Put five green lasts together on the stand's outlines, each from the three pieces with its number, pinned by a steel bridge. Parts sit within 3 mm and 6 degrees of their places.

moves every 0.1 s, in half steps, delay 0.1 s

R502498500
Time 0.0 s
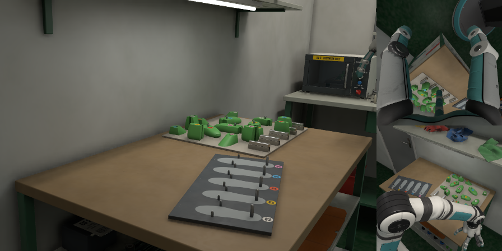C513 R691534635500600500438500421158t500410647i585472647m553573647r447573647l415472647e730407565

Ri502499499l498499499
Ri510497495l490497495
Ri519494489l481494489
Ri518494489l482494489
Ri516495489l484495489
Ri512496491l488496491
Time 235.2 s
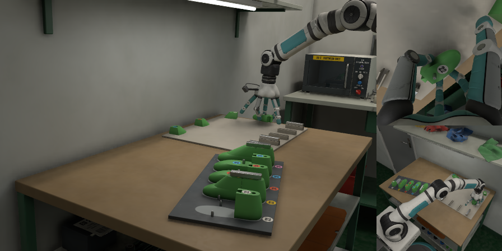C513 R585584662496600504574500567046t500470647i599468640m517525646r482526646l402468640e643480585

R483420442500496500500r506488496l507503504
R473440409500496500500
R467462389500494500500i497501502l504502502
R464480385498492500500
R464492383498490498500
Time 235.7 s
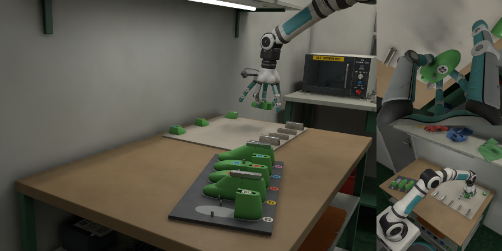C513 R579568640496600504571500570046t500470647i594470643m517525646r482526647l410471645e643459573

R466496383500490498500
R466496383498492500500i500500499r505487495
R466496383498492500500
R464496383498490500500i499500500m496489496
R464496383498490500500i497501501
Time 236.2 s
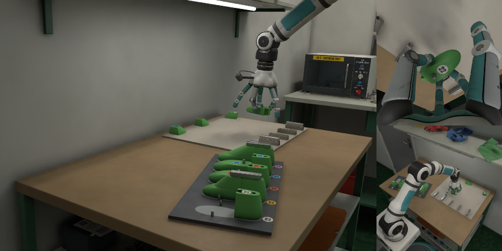C513 R569567608496600504565500576046t500470647i592470644m517525646r481526647l411471645e640448557

R466496385498492500500
R466496385500490502500
R466496385500490502500
R466496383498492500500
R466496385498492500500
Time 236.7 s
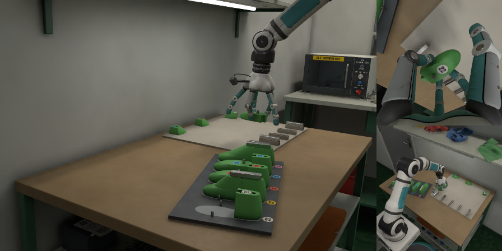C513 R559567575496600504557500582045t500469647i589471645m517525646r481526647l411471645e637442542

R466496385498490500500
R466496385498490500500
R466498385498490500500
R466498385498490500500
R466496385498492502500
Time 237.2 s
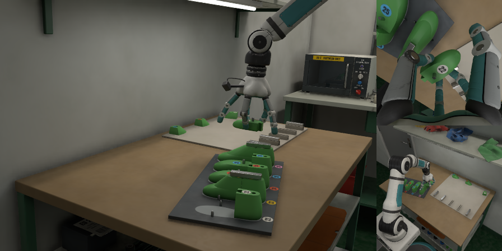C513 R549567542496600503550500587045t500469647i589471645m517525646r481526647l411471645e632442528

R466494385498492502500
R468496385500490500500
R466496385500490500500
R466496385498492500500
R466496385498492500500
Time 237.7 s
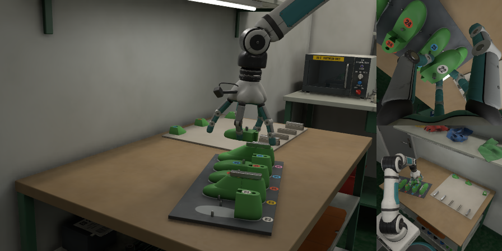C513 R539566510495600502542500591045t500469647i589471645m517525646r481526647l411471645e628446514

R466496385498490502500
R466496385498490502500
R466496385498490500500m497489496r504487495
R466496385498490500500
R466498385498492502500
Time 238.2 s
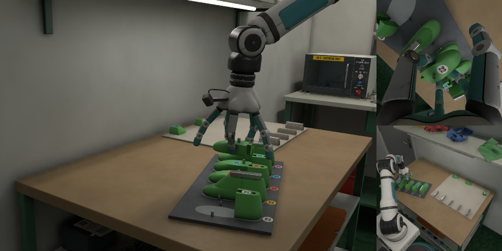C513 R529566477495600501534500594045t500469647i589471645m517525646r481525647l411471645e622456500

R468500385500492502500
R469506391500494500500
R473514407498496500500
R479522428
R489524457
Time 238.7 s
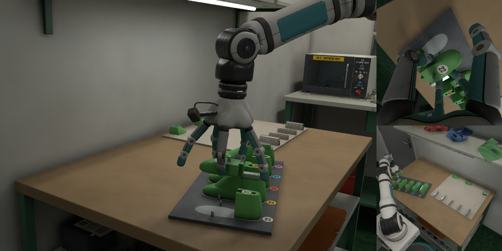C513 R520569448496600501528500596045t500469647i589471645m517525646r481525647l411471645e615476486

R498522484
R502512496
R504502500
hold
hold
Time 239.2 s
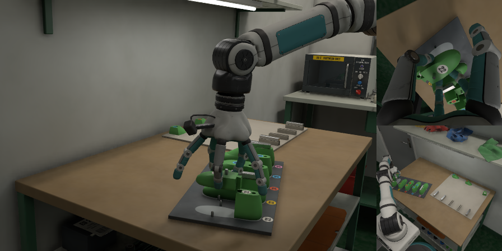C513 R519573444495600501528501596045t500469647i589471645m517525646r481525647l411471645e614485482

hold
hold
R504496504
hold
R504496504
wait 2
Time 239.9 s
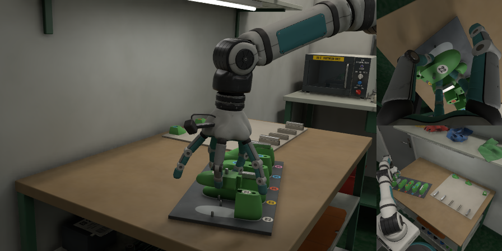C513 R519573444495600500528501596045t500469647i589471645m517525646r481525647l411471645e614484483

hold
Rm498489496r504486495
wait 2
R504500502500498500500
R504504502500498498500
R504506502
R502506502
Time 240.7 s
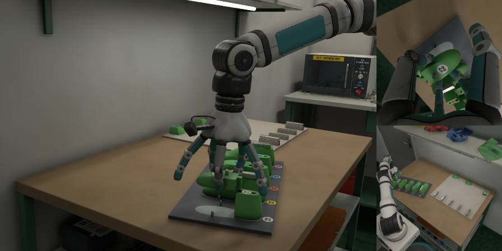C513 R519574445496600500527501596045t500469647i589471645m518524646r481525647l411471645e613485483

R502506502
R504506502
R504504502
R504502500
hold
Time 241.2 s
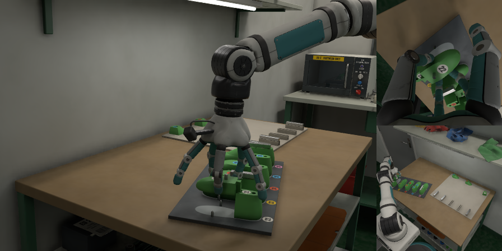C513 R519577445496600500527501596045t500469647i589471645m518524646r481525647l411471645e613486483

hold
hold
R504502502500498502500
R506508501502498504500
R506516499502500504500
R504522500
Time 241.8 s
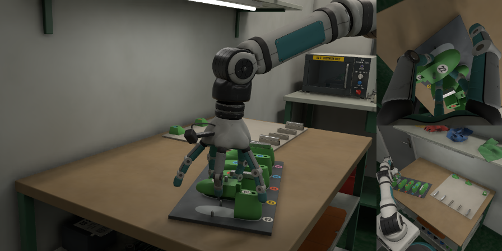C513 R520578445495600501527500596045t500469647i589471645m518524646r481525647l411471645e613486482

R504530502
R504532502
R504530500
R504524500
R504514502
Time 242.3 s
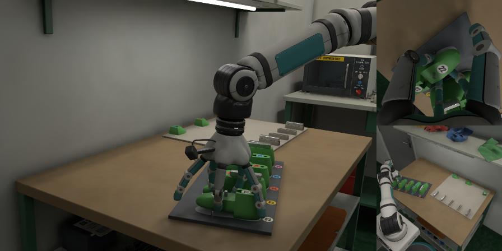C513 R520587444494600502527500596045t500469647i589471645m518524646r481525647l411471645e613491482

R502504502
hold
hold
R504498502t500512495m498492497r503490496
R504496502t500504499m500497499r501497499
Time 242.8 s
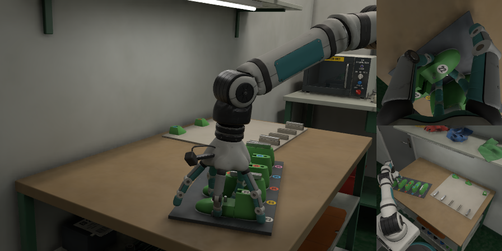C513 R520589444494600502527500596045t500469647i589471645m518524646r481525647l411471645e612492482

Rt500499500m500501500r500501500
hold
R504496502m501501500r499501500
Rt500500499
Rt500498500m502502500r498502500
Rt500493499i508497496m504505500r496505499l492497496
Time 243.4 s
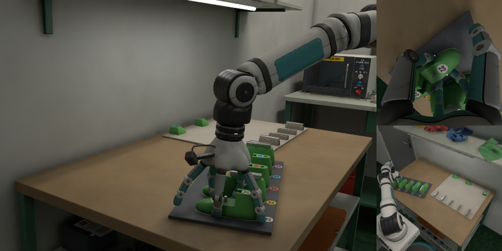C513 R520589444494600502527500596049t500467647i589471645m518526646r480527647l411471645e612492482

Rt500493499i513496493m505506500l487496492
Ri513496492r497504500l484495490
Rt500499500i513496491r499502500l487496491
R504488500i511496492l490497493
R504474500i508497494l493497494
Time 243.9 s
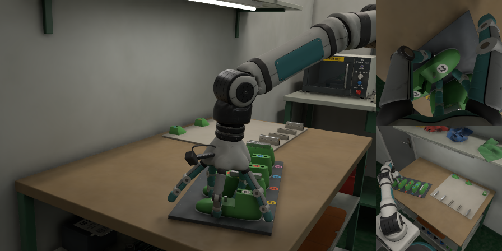C513 R520589444494600502527500596063t500460646i603467637m523532646r477532647l395466636e612492482

R504456502i505498496l495498496
R504438502
R504430502
R502428502i501500499
R502438502
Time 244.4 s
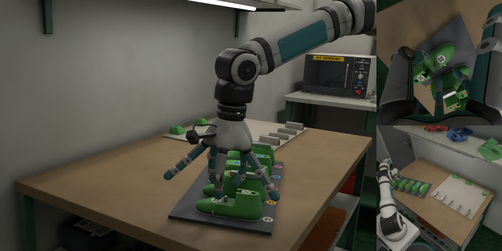C513 R520576444494600501527500596063t500460647i611464630m524532646r477532646l388464630e614484482

R504454500i502500498
R504474500
Ri503499497
R504496502
R504496502
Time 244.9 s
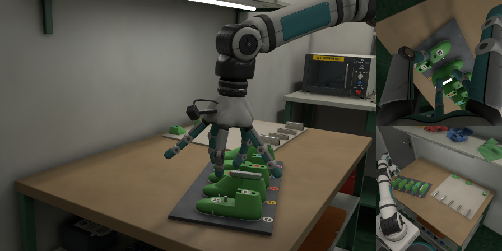C513 R520566444494600502527500596063t500460647i611464631m524532646r477532646l388463629e615479483

hold
hold
Rt500501500i501500499m500500501l501500500
Rt500515500i489504509m498498503r502498503l513505511
Rt500532500i460515523m495494507r505495507l541517524
Rt500549492i437524525m492491508r509492508l568528525
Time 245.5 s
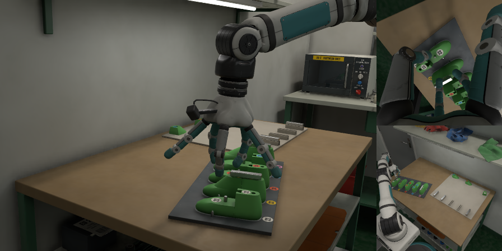C513 R520566444494600502527500596061t500464647i609465633m524532647r477532647l390464632e615479483

Rt500549484i436524515m494493506r507494506l573529515
Rt500534484i458516504m494493502r507494502l551520504
Rm497496500r504496500
Ri492503499m497496499
Rt500498502i493502496m497496496r502496496l508501495
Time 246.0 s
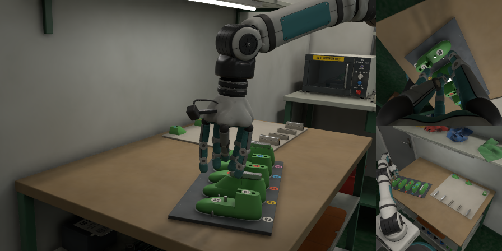C513 R520566444494600502527500596038t500523632i536493657m516524656r485525656l469496656e615479483

Rt500491507i489501483m496494484r503493484l508499483
Rt500481513i491499464m499498466r500496465l503496465
Rt500480512i499497458m502502459r497501459l497494459
Ri504497472m503506472r497505471l492494473
Ri506497486m502506487r498506487
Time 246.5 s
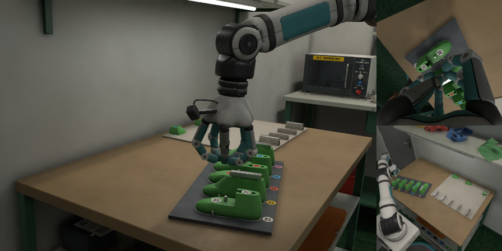C513 R520566444494600502527500596019t500512641i520494623m513515625r487516625l482496623e615479483

Rt500496502i504498495m502504495r497504497l495498497
Ri502499497m502503497r498502497l497499497
Rt500490503i493502502m501502497r499501497
Rt500485505i493502502m501501499
Rt500485504i493502502
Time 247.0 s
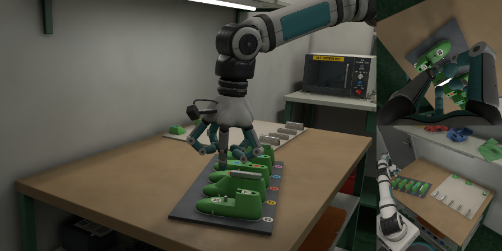C513 R520566444494600502527500596023t500496648i522492610m516522609r484522609l474492609e615479483

Rt500484503i493503502
Rt500484502i493503502
Rt500484502i493503501
Rt500487500i493502501
Rt500494499i492502501
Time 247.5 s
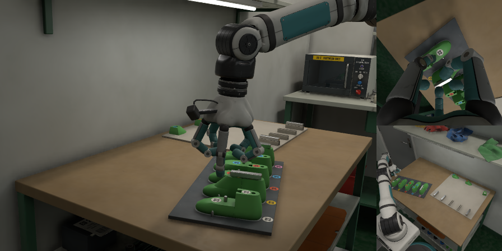C513 R520566444494600502527500596038t500473653i513496613m516522609r484522608l474491608e615479483

Rt500500498i492502500
Rt500505497i492502500
Rt500506497i493502501
Rt500506496i496502502
Rt500506496i498501504
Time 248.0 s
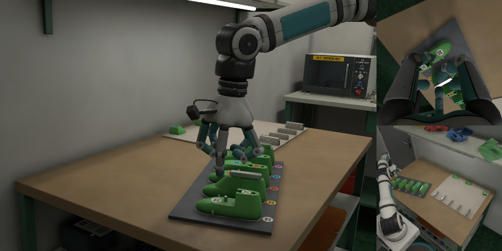C513 R520566444494600502527500596039t500471650i502499615m516522609r484522608l474491608e615479483

R502494504t500502499i500500502
R501484512t500502498i500500502
R501472526500502502500t500502498i501500502
R497468557500506504500
R490470586501512506500t500503498i501500502
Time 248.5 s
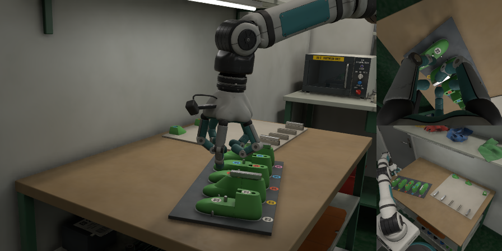C513 R519563447494600502527500596035t500477645i501500619m516522609r484522608l474491608e616476484

R486478606501520508500i500500502
R485486616503524510500i500500502
R484490619503526512500i500500502
R484492619502528514500i501500502
R486494618502528516500i501500503
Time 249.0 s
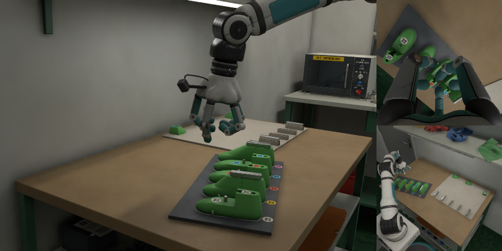C513 R514559476486599505545502589033t500480644i501500622m516522609r484522608l474491608e617464497

R486494618502528516500
R484494619500528514500i501499502
R484492619500526514500i501499502
R486494618500526516500i501499502
R486494618498528516500i501500502
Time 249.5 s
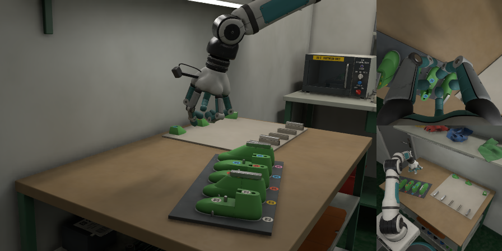C513 R508557509474596510566510574033t500480643i503499625m516522609r484522608l474491608e619458510

R484492619498526516500i501500502
R484492619498526516500i501500502
R486494618498526516500i501500502
R486494618496526517500i501500502
R484494619494526517500i501500502
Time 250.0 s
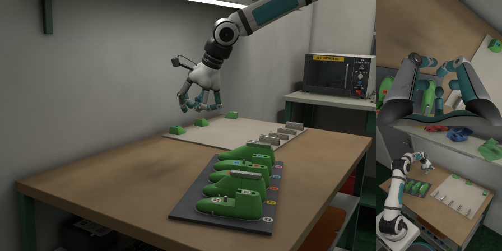C513 R502556542463592515580523555033t500480643i504499628m516522609r484522608l474491608e619458524

R484494619496526519500i501500502
R486494618496524519500i501500502
R486494618494524519500i501499502
R484494619492524519500i501499502
R484496619492524519500i501499502
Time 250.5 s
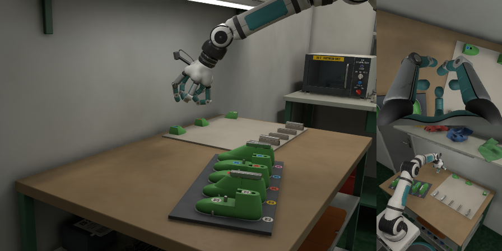C513 R497555576453586520586539532033t500480643i505499631m516522609r484522608l474491608e618464537

R485498616492522517500i501500502
R485502613494518517500i501500502
R487510596495514513500i501500502
R492516573497508508500i501500502
R495520545i501500502
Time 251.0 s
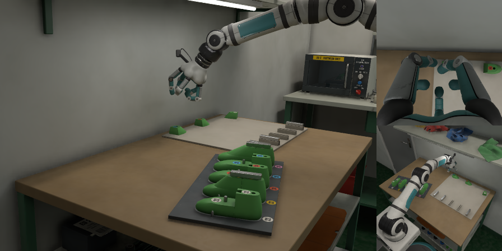C513 R491557608445580524584554512033t500480643i507498635m516522609r484522608l474491608e615483553

R501518524i501499502
R501510508i501499502
Ri501499502
Ri502500502
Ri502500502
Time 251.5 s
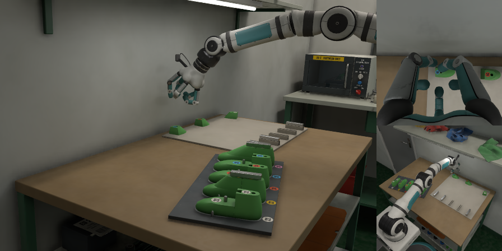C513 R490560613444580524583555512033t500480643i509497638m516522609r484522608l474491608e615489554

Ri502500502
hold
Ri501499502
R506498499i501499502
Ri501499502
R504496500i502500502
Ri502500502
Ri502500502
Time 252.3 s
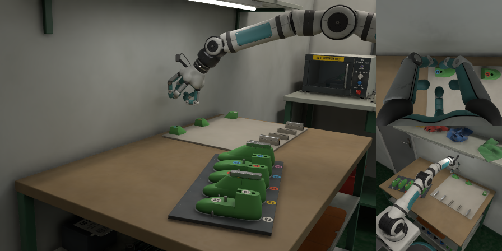C513 R490560613444579524583555512033t500480643i513496643m516522609r484522608l474491608e615488554

R504502500i502499502
R504516500i502499502e498526500
R504532500i502499502e498544500
R504546500i502499502e498554500
R502548500e498554500
R504542500e498548500
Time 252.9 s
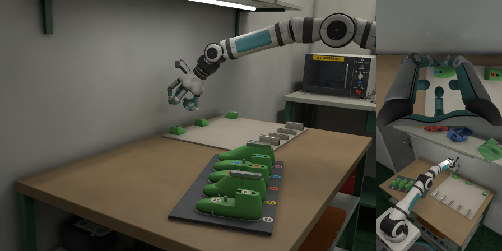C513 R490568613444580524583555512033t500480643i517495646m516522609r484522608l474491608e615495554

R504538500e498546500
R504534500e498544500
R504528502e500540500
R504512502e500530500
hold
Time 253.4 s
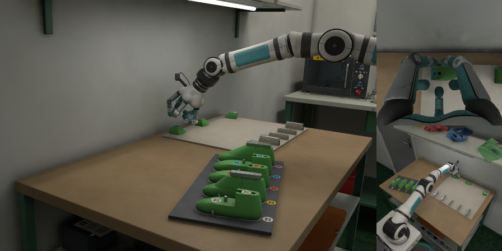C513 R490579613444579524583555512033t500480643i517494647m516522609r484522608l474491608e615506554

hold
hold
hold
R502504500498504502500
R502510498496508502500
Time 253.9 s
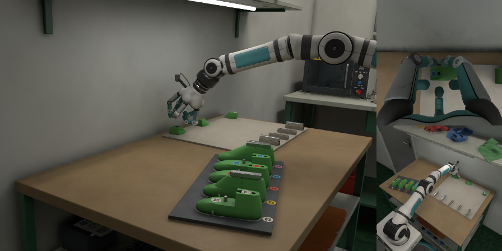C513 R490579613444579524583555512033t500480643i517494647m516522609r484522608l474491608e615507554

R502518498494512503500
R500524498494514503500
R500528498496510502500
R502526500
R504518502
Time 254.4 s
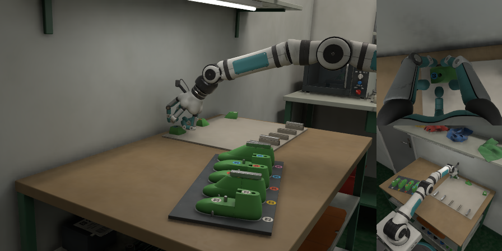C513 R489585613445579526582557501033t500480643i517494647m516522609r484522608l474491608e614511554

R504510502
R504506500
hold
hold
hold
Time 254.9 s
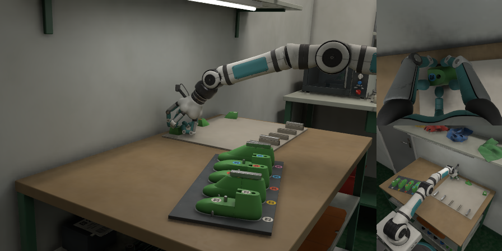C513 R489589613445579526582557501033t500480643i517494647m516522609r484522608l474491608e613514554

R510496499
R514496496
R515496494
R515498492
R523498489498500498500
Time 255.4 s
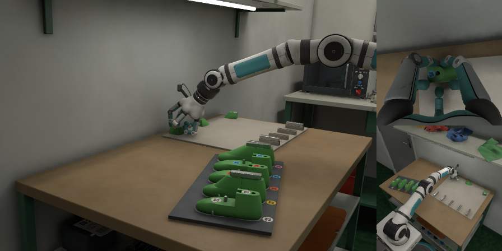C513 R491588612445579526582557501034t500480644i517494647m516522609r484522608l474491608e614509554

R535498486498500496500t500501498
R544496483498498496500i500501499
R550496478498498496500i500502499
R554498476498498496500i500503499
R557498471495498495500t500500499
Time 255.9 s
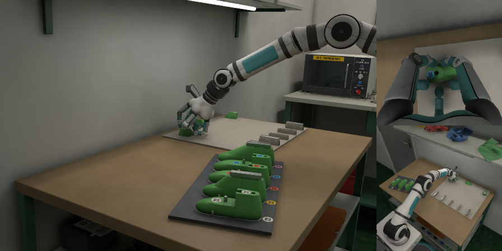C513 R501588607447581524584555501033t500480642i518494646m516522609r484522608l474491608e618495552

R561498471495498495500i499502500
R561498471497498494500
R559498473497498494500t500502498i498501500
R557498473495498495500i498500500
R556498475495500495500t500502500i498500500
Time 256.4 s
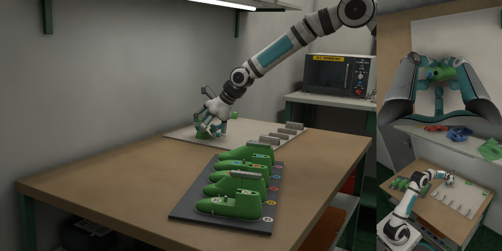C513 R518588599450584521586551501033t500481640i517495647m516522609r484522608l474491608e624479549

R552498478497500494500t500502501
R544498481498498496500t500503500i499501499
R536498484498498496500t500503498i501501499
R527500489t500499499i503502500
R517498492t500496500i504502500
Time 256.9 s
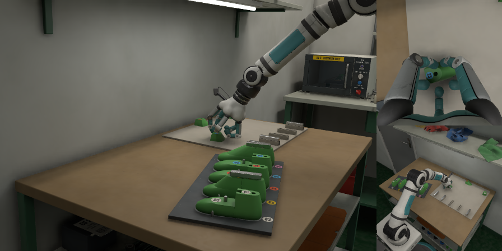C513 R529588593453586519588548501031t500484640i517494646m516522609r484522608l474491608e630470547

Rt500495501i502501500
R504498500t500496500
Rt500501499i497499500
R502498502498500500500t500503500i496498500
Rt500503501i496497500
Ri496499500
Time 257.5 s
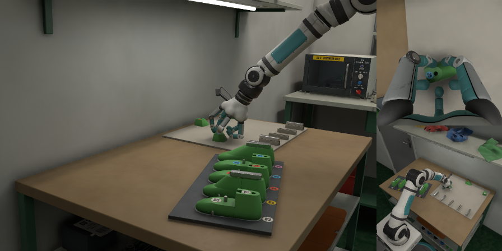C513 R531588593453586518588548501033t500480640i518494647m516522609r484522608l474491608e631469547

Rt500502498i497500499
Rt500500499i500502499
R502494500t500499499i503504499
R500488500t500501498
R500480502t500501499
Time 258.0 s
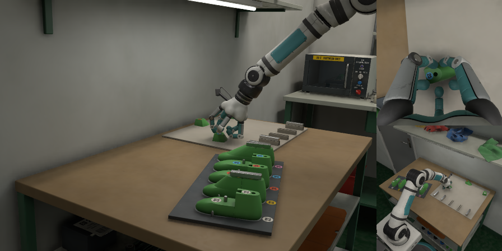C513 R531588593453587518588548500032t500482639i516494646m516522609r484522608l474491608e631469547

R500470502t500501501i500499501
R496462521502502500500
R488456552502506502500t500499502
R479462581502510502500
R474476604504512502500t500501499
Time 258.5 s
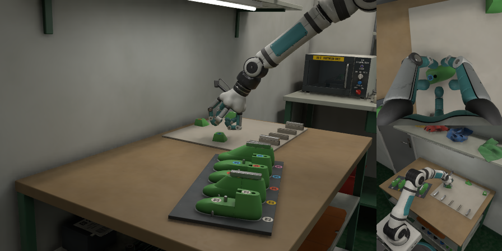C513 R529580598453586520588548499032t500483640i518495647m516522609r484522608l474491608e633467547

R471488614506514503500t500501499
R471494614507516505500t500501499
R471496614507516505500
R471496612507514505500
R474500602505512505500t500499501
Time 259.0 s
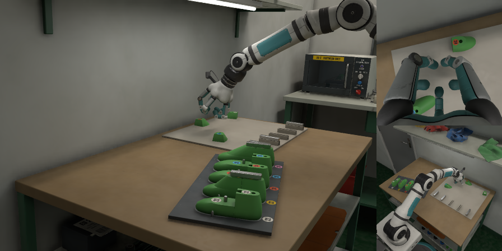C513 R520577629454584530586550490031t500483639i518495647m516522609r484522608l474491608e627483559

R478504585505510505500
R487508560504508504500t500498502
R494516531t500499501
R499514512t500501499
Rt500501499
